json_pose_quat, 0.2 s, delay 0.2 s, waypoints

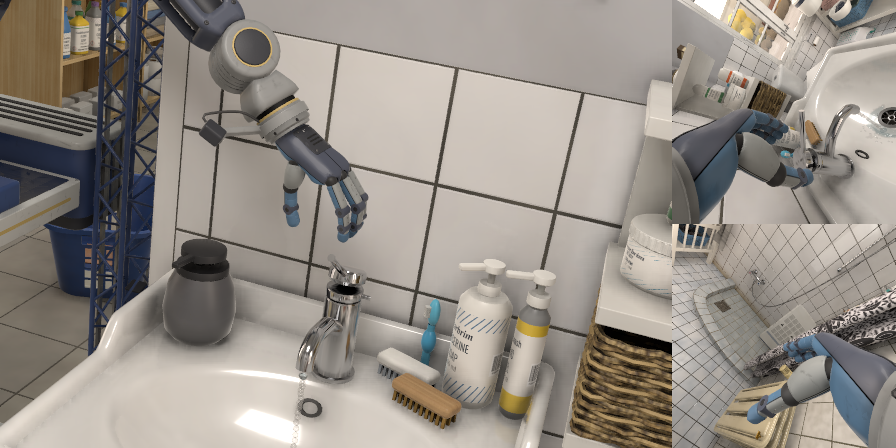R 627 74 1166, 0 0 -100, 100 0 0, 81, tips 13 -10 103, 18 89 104, 3 90 105, -11 90 102. L 240 718 1077, -11 13 -99, -23 -97 -10, 59, tips 13 -4 104, 18 -75 106, 3 -75 105, -10 -76 102. Camera 1234 1017 1487, -90 -25 -37, -32 94 13
{"right": {"position": [0.627, 0.074, 1.166], "rotation": [0.000, -0.707, -0.707, 0.000], "gripper": 0.081, "thumb": [0.013, -0.010, 0.103], "index": [0.018, 0.089, 0.104], "middle": [0.003, 0.090, 0.105], "ring": [-0.011, 0.090, 0.102]}, "left": {"position": [0.240, 0.718, 1.077], "rotation": [0.056, -0.990, 0.110, 0.063], "gripper": 0.059, "thumb": [0.013, -0.004, 0.104], "index": [0.018, -0.075, 0.106], "middle": [0.003, -0.075, 0.105], "ring": [-0.010, -0.076, 0.102]}}

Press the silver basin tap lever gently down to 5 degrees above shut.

{"left": {"position": [0.257, 0.717, 1.059], "thumb": [0.013, -0.003, 0.104], "ring": [-0.011, -0.077, 0.102]}}
